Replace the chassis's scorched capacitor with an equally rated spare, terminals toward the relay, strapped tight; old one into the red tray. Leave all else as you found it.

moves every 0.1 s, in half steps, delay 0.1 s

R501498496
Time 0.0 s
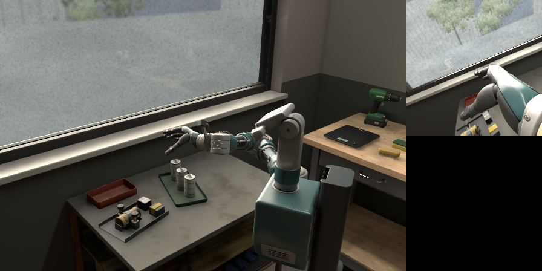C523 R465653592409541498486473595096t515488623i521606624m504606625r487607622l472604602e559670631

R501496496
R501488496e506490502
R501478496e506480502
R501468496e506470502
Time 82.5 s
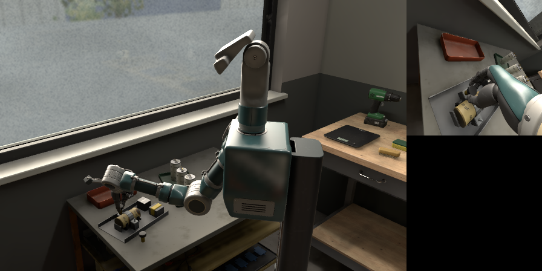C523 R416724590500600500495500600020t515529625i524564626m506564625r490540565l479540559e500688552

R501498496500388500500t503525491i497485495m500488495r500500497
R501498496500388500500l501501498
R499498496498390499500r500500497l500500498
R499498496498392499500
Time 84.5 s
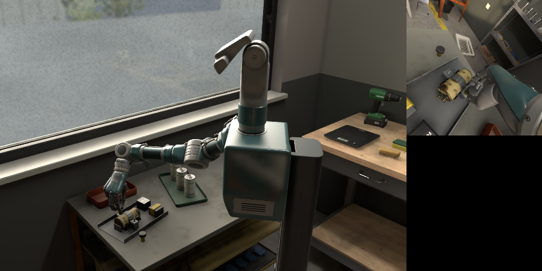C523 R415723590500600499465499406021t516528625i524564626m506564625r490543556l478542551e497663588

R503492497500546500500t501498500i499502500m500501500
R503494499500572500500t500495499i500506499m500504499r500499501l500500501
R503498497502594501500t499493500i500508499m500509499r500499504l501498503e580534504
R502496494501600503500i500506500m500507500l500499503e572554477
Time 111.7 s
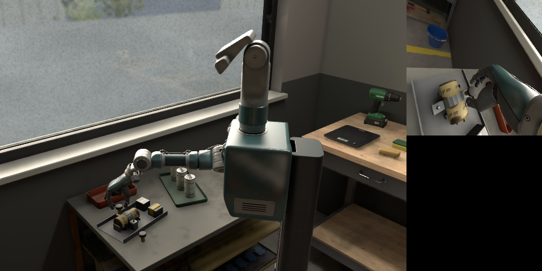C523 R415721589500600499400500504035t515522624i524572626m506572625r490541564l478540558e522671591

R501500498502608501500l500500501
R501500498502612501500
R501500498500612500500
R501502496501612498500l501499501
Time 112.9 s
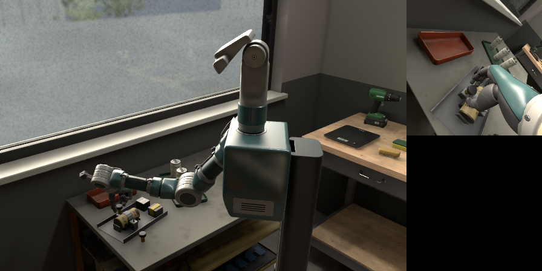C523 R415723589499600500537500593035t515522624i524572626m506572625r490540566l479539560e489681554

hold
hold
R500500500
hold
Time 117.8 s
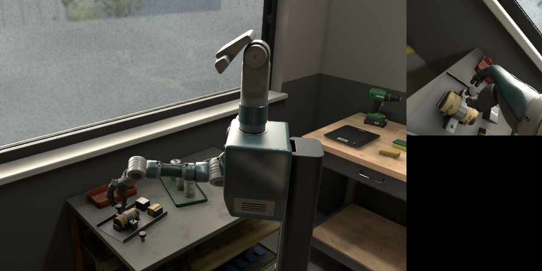C523 R415722590500600499425500566035t515521624i523571625m506572625r490541565l478540558e517680580

R501502498501614498500
R503504497501612498500e399492426
R504506495501612498500
R504504495501584498500
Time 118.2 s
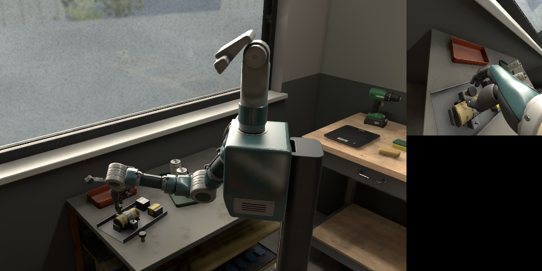C523 R414722590499600500500500600035t515521624i523572625m506572625r490540566l478540559e499683563

R502500492501538498500
hold
hold
hold
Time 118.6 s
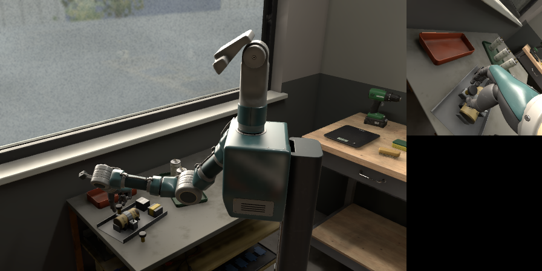C523 R414723589499600500536500593035t515521624i523572625m506572625r490540566l478540559e489680556

hold
R501500496500492500500t500503500i500497500m500497500
R503500499500482500500t500508500i500491500m500491500
R503500499500468500500t500511500i500488500m500488500
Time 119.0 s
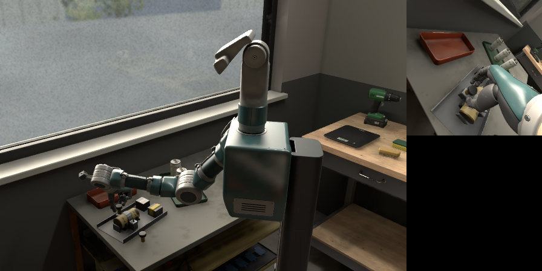C523 R414723589500600500534500594034t515522624i523571625m506571625r490540566l478540559e490680556

R503500499501450498500t500510500i500492500m500490500
R501500496499422497500t500499500i500500499m500500499e568516551
R501500496498400499500t500505498i499498499m500498498r500500499l501500499
R503500497498390499500t501511496i499496498m500496497r500500497l501500497
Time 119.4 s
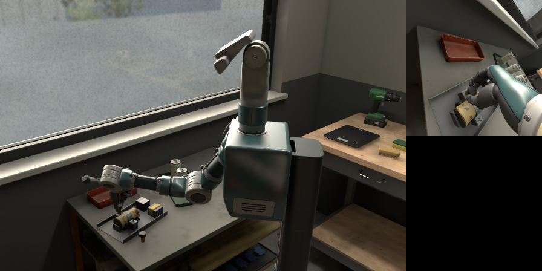C523 R415723590500600500497500600021t515528625i524564626m506564626r490540566l478540559e499684563

R503500497500388500500t501512496i499494498m500494497e586480581
R503500497500388500500t500513497i499492498m500492498r500500497
R503498497498388499500r500500497l500500498
R503498497498394499500l500500498
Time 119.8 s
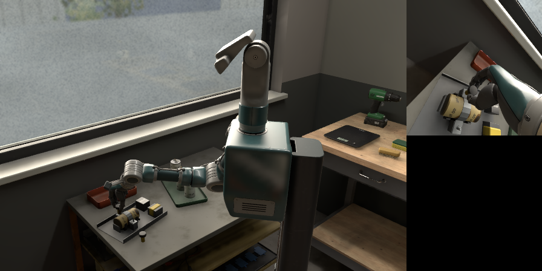C523 R415723590501600501424500565020t516529624i524564625m506565625r490540563l479540556e517680580

R503500497498400499500m500492497r500500497l500501498
R504500499498408499500
R504500499498414499500t501513496r500501497l500501498
R504498501498418499500
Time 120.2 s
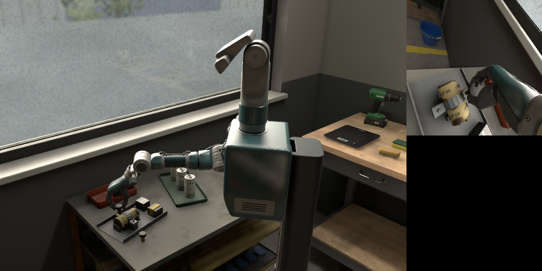C523 R415723590500600501400500495020t515529624i524563625m506564625r490540560l479540554e521668594

R504498501499416497500
R504496501499412497500r499501498l500501498
R504496501498406499500
R504496501499398497500
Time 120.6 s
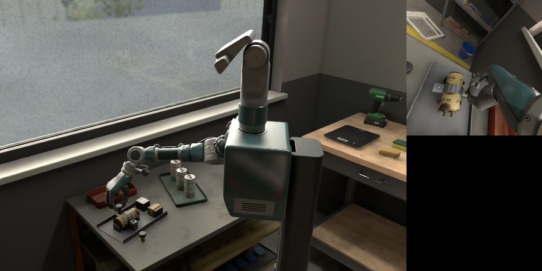C523 R415723590500600501423501437020t515529624i524564625m506564625r490541557l478541552e512663595

R503494499499416497500r500502499
R501492496498456499500
hold
hold
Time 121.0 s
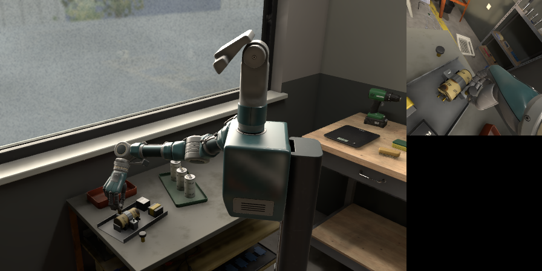C523 R415723590500600500468500405020t516528624i524563625m506564625r490543556l478542551e496659590

hold
R501496498501502498500t500507498i500497499m500497499
R501498498500506500500t501500500i500500501m500499500
R501496496502512501500t500499500i500501500m500501500
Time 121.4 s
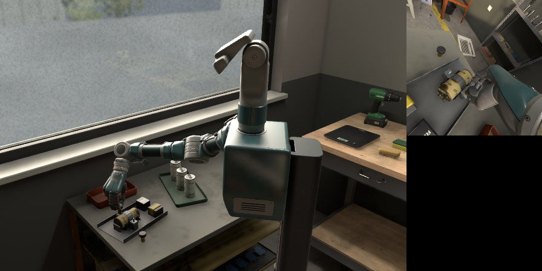C523 R415722590500600500469500405020t516528624i524563625m506564625r490543556l478542551e495659590

R501494496502520501500t500499500i500502500m500502500
R501496498500532500500t500499500i500502500m500502500
R503496499500546500500t500498500i500503500m500503500
R503496497502568501500t500494500i500506500m500506500r500498504l500499503e567512525
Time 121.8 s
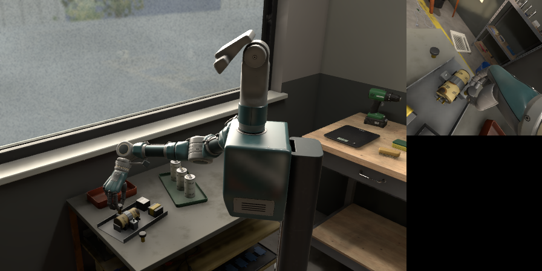C523 R415722590500600500454500411025t516526624i524565626m506566626r490543556l478542551e500660592

R503496497502586501500t499495500
R504498495499590502500t499498500r500498507l501498506e570520510
R502498494499588504500l500499503e557534491
R500498494501588503500l500500503
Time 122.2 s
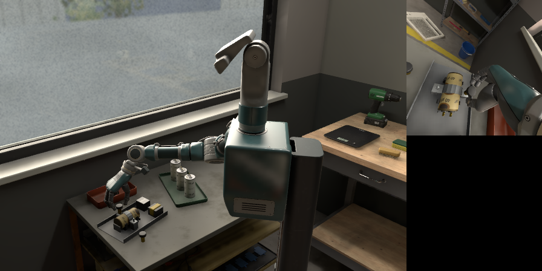C523 R415721590501600500413501451035t515521624i524571626m506572626r490541560l478540554e516663596

R500498494502588501500r500500502l500500502e526534479
R499498496500588500500r500500502
R501500498499594502500r500500502
R501500498501604503500r500500502l501500501
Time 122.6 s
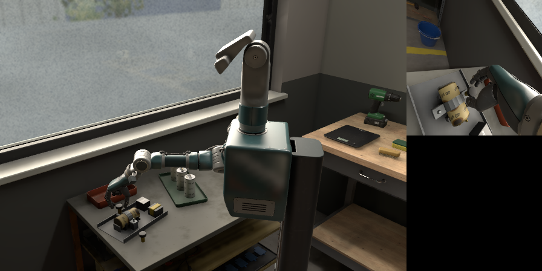C523 R415721590500600500401501514035t515522624i524571626m506572626r490540564l478540558e522671591

R501500496502612501500
R501498498503614499500
R501500498501614498500l500499501
R501502496500612500500
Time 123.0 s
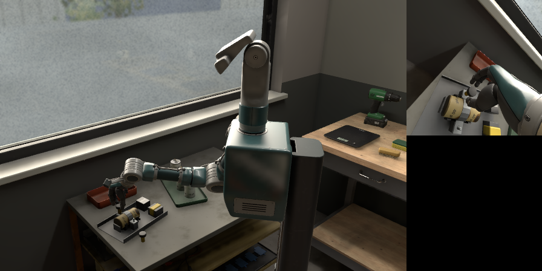C523 R415721590499600500441500581035t515522624i524571626m506572626r490540566l479540559e514683575

R503504497501612498500
R503506497501612498500e395472435
R502504494501584498500
R502500494501538496500
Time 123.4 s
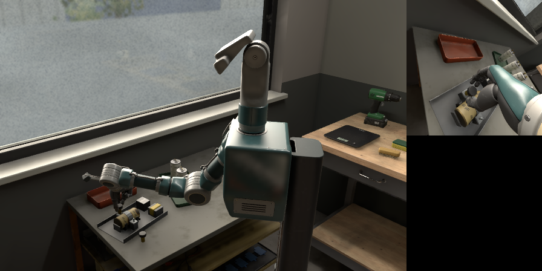C523 R415722590499600499520501598035t515522624i524571626m506572626r490540566l479539560e494682558

hold
hold
R501498496500500500500
hold
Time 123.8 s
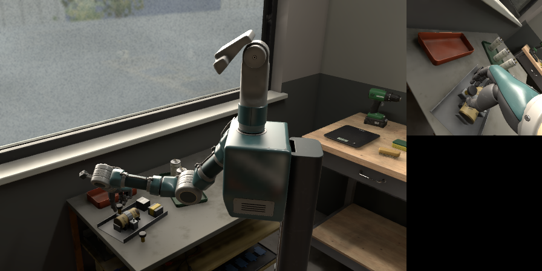C523 R415723590500600500537500593035t515522624i524571626m506572626r490540566l478539560e489680556

R501500496500498500500t500503500i500495500m500496500
R503500497500490500500t500509500i500489500m500490500
R503500499500480500500t500512500i500488500m500487500
R503500499500466500500t500508500i499497499m500498499
